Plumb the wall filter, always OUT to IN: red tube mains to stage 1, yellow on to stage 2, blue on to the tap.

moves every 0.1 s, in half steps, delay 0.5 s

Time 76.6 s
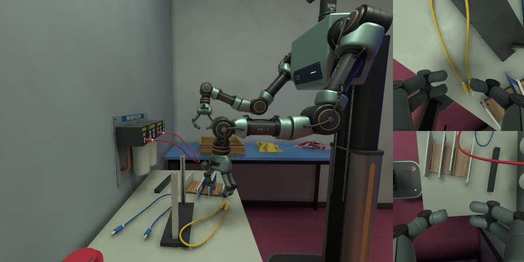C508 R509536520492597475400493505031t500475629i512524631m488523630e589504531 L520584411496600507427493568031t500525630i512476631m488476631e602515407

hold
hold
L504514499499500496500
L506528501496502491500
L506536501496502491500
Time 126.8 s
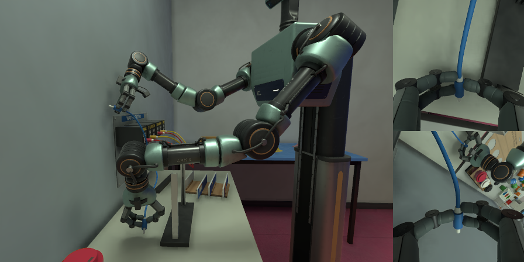C508 R434506419487581442564463433008t500486628i512510630m488512630e509498471 L458584383498596529600500506007t500515629i512491630m488489631e539524376

R511496532495506497500 L478428482491528518500
R511494534495508497500 L480424484492528520500
R512492538495508497500 L480416484492526520500
R512492540495508497500 L482410483494526522500
R513490542495508497500 L484404483496528521500
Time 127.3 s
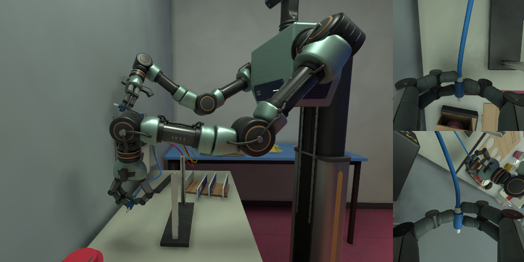C508 R435506425485579440561460431008t500486628i512510630m488512630e510503475 L452569379490597521598513484007t500515629i512491630m488489631e537521376

R513490542495508497500 L489404484497528523500
R512490540496508499500 L491406487497528523500
R512488540496508499500 L494404491499528523500
R512488538495508497500 L499410496501528522500
R510486537495508497500 L504416499501528524500
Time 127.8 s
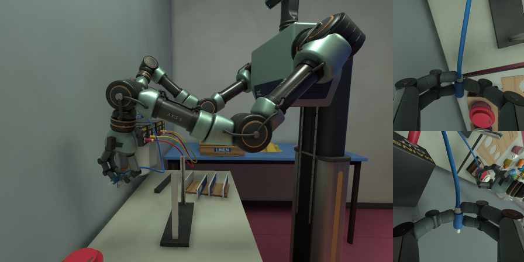C508 R438504435482576438554455429008t500486628i512510630m488512630e511508482 L446547374477595518586529459007t500515629i512491630m488489631e534518373

R511488534496508499500 L507426505503528524500
R511486532496508499500 L512432508503530524500
R512486530496508499500 L515438513503532524500
R512484528496508499500 L518446519504532522500
R512484528496508499500 L523452524506532519500
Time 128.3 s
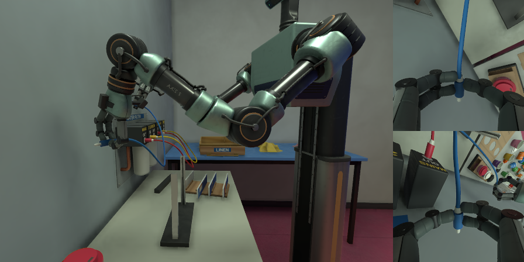C508 R440502446479574436548451427008t500486628i512510630m488512630e512511492 L444522372462589525565545438007t500515629i512491630m488489631e531514366

R514484528496508499500 L526456529508532519500
R516484527498508500500 L530458535508532517500
R515484525498506500500 L529460533507528513500
R513486522498504498500 L522462526506518509500
R508490517498502498500 L511470516503510505500
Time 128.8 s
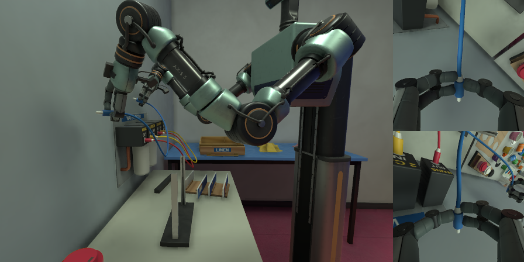C508 R443498454474572435542448426008t500486628i512510630m488512630e513513500 L447506376454579540534557425007t500515629i512491630m488489631e532513360

hold
R502496502
L504498499
L504498499
hold
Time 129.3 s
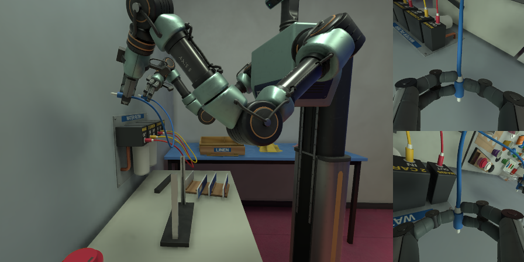C508 R446495460471570435537446425008t500486628i512510630m488512630e514513507 L453495384455571555509564424007t500515629i512491630m488489631e532512358

hold
R502498502
L502500500
R502498502
hold
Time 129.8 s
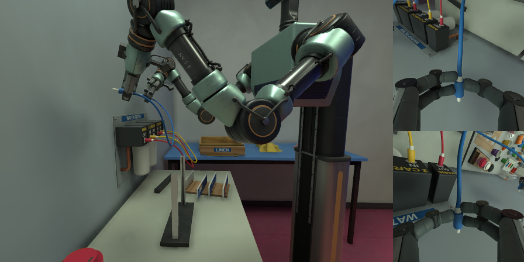C508 R446494461471570435537445425008t500486628i512510630m488512630e514513507 L453494384455570555508564424007t500515629i512491630m488489631e532512358

hold
B499498498
B493489493
B486477486
B478465480
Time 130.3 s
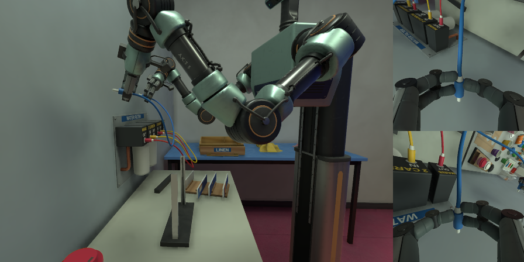C508 R446494461471570435537445425008t500486628i512510630m488512630e514513507 L453495384455571555508564424007t500515629i512491630m488489631e532512358

B473456474
B469450471
B468450470
B469452471
B474459474
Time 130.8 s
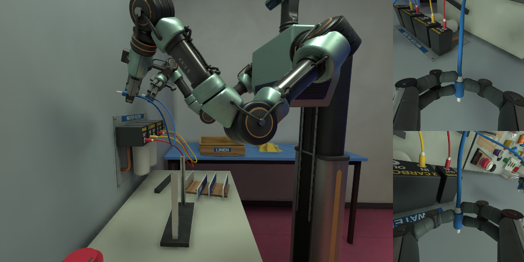C508 R450495474469571437534446423008t500486628i512510630m488512630e521513520 L454495397458570557505565424007t500515629i512491630m488489631e533512369

B481470481
B488480487
hold
hold
hold
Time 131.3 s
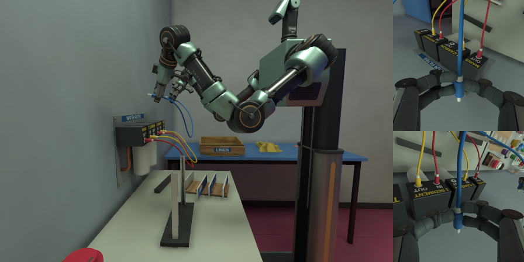C508 R470494523462570440525445420008t500486628i512510630m488512630e543513555 L466494445464571561496564423007t500515629i512491630m488489631e539512404

hold
hold
hold
hold
hold
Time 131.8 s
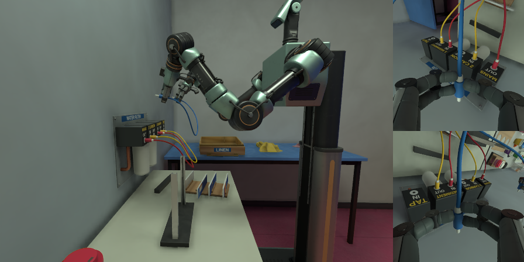C508 R472495526461570441524445420008t500486628i512510630m488512630e547513561 L466495449465571562495565424007t500515629i512491630m488489631e541512410

hold
hold
hold
hold
hold
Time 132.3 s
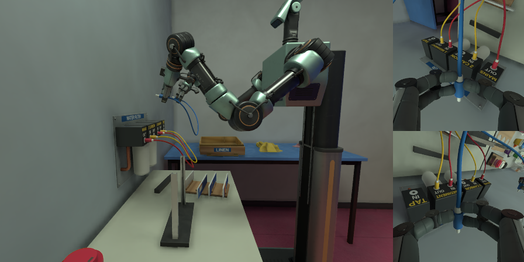C508 R473494527461570440524445420008t500486628i512510630m488512630e547513561 L467495450465571562495564424007t500515629i512491630m488489631e541512411

hold
hold
hold
hold
R503506504 L505506513
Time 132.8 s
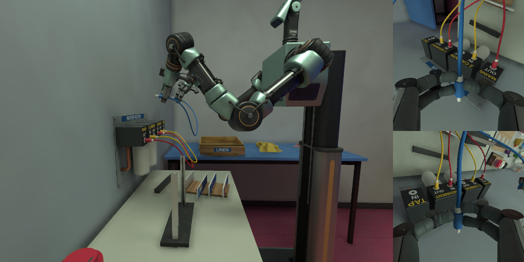C508 R472494527461570441524445420008t500486628i512510630m488512630e547513561 L467495450465571562495564424007t500515629i512491630m488489631e541512411

R499516506502502498500 L504516528498502498500
R494536509505504493500 L502536540495506495500
R488556513505504487500 L498554547494508491500
R483576518510504482500 L491564555495512487500
R480582522514502479500 L484562560495514485500
R484586524512502477500 L481560567492514483500
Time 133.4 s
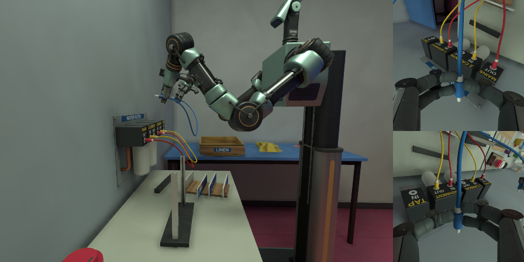C508 R472496527461570441524445420008t500486628i512510630m488512630e548514562 L467496451465571562495564424007t500515629i512491630m488489631e541513414

R491584524512502477500 L484562571490514482500
R497578517512502477500 L493566567485510485500
R502568508510502480500 L503572555480508490500
R500560500510502482500 L511578543476506493500
R498550498509500486500 L510572529479504496500
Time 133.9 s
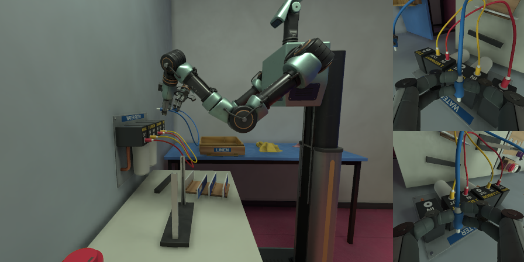C508 R468514532471580448513450415008t500486628i512510630m488512630e548515559 L464512465480577561494561421007t500515629i512491630m488489631e540513429

R491538498507500493500 L503556516485502499500
R489528496505500495500 L495536507492502500500
R493512497 L496516501496500499500
L500504500498500500500
hold
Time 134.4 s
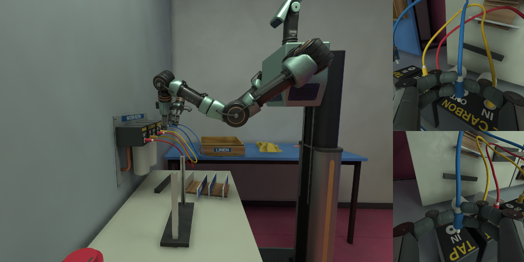C508 R467534535487589456502456410008t500486628i512510630m488512630e547515555 L464532481494588548494547412007t500515629i512491630m488489631e541511444

hold
hold
hold
hold
L502498498
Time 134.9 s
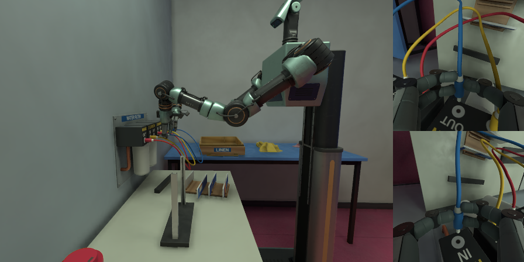C508 R465540535490590458501458409008t500486628i512510630m488512630e546514553 L463539482495591542493542409007t500515629i512491630m488489631e542510446

hold
hold
hold
hold
L490498500
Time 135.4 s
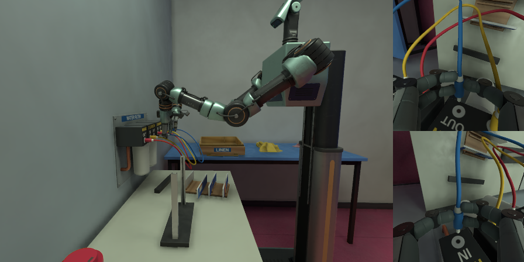C508 R465540535490590459501458409008t500486628i512510630m488512630e546514553 L463539482495590542493542409007t500515629i512491630m488489631e541510446

R500498500 L480498500502502498500
R492498500 L473498499502504498500
R482498500 L473498497
R475498499 L473498497500502500500
R473498499 L473500497
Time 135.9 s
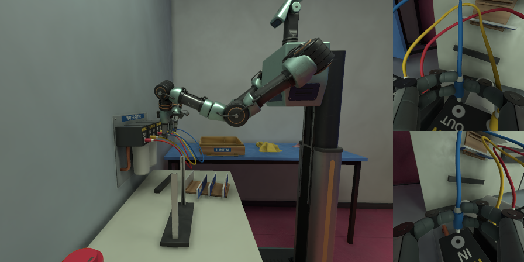C508 R465539535490590458501458409008t500486628i512510630m488512630e546514553 L463539482495590542493542409007t500515629i512491630m488489631e541509445

R473498499 L471502498
R471498500 L467502499
R469502498 L458502496
R463502499500500500500 L452504496
R459502500 Lt500484490i500512494m500512494
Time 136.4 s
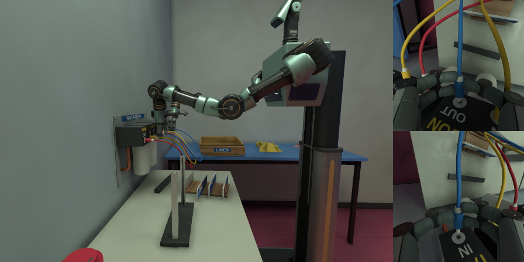C508 R461539535490590458501458409008t500486628i512510630m488512630e542509553 L456538483497591542493542409007t500515629i512491630m488490631e534500444

R459504500
R461502500 L474506493
L484506493
R484500501t500513492i500488493m500488494 L493508493
R494500501 L501508494
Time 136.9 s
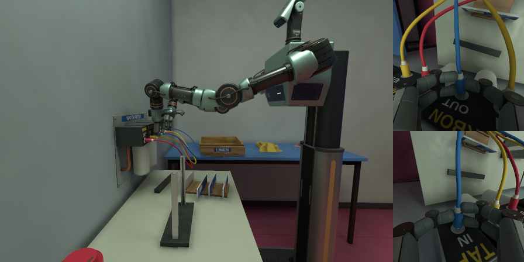C508 R457539536491590458502458409008t500486629i512510630m488511630e537501552 L453538483497592540494540409008t500516632i512492630m488491630e530491443

R502498500 L501508494
R508498500 L501508494
R508498500
R508498498
hold
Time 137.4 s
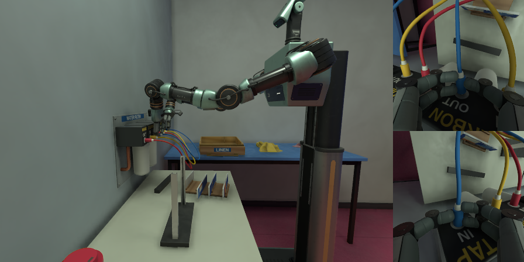C508 R454539536490590458502458409008t500486629i512511631m488512630e537502552 L454538483496591541493541409007t500516632i512492631m488491631e532496443

Lt500484488i500512493m500512492
hold
L494508493506504501500
L486508493506508501500
L476508493507510503500
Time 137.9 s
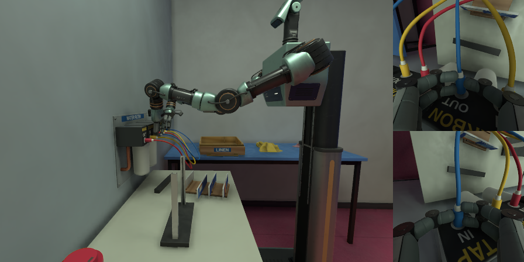C508 R455539536489590458502458409008t500486629i512510631m488512630e538504552 L453538483497591540493540409007t500516632i512491631m488491632e533498444

L467508490505510505500
L461508490506510507500
L455510489508510509500
L457510490509508506500
hold
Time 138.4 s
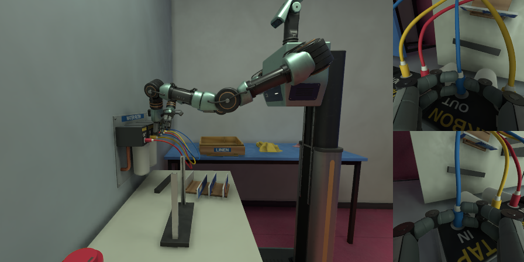C508 R455539536489590458502458409008t500486629i512510631m488511631e538504552 L453538483498592540491540409007t500516632i512491631m488491631e531494443

R479514498 L485510499502498498500 B500500500
L479514498500500498500
L480512500
hold
hold
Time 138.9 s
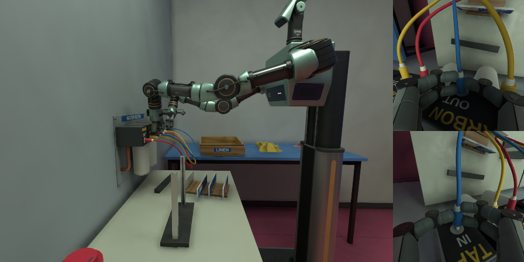C508 R459537535489590458502458409008t500486629i512510631m488511631e539504552 L452538483499592539486538409007t500516633i512492631m488491631e527483443

L480516494513504503500
L482520491520506508500
L482524490
hold
hold
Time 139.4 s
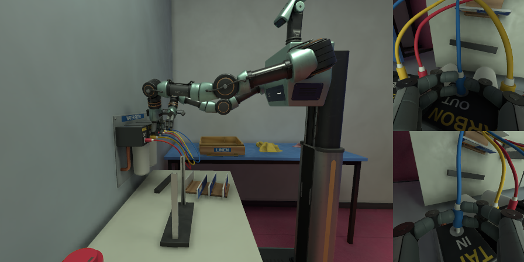C508 R458539535490590458502458409008t500486629i512510632m488511630e539505552 L452538483500593536487536408007t500516632i512492631m488491631e528485444

R492506502
R504506501
R514508497
R515506495t500510495i500491495m500490496
R507506494
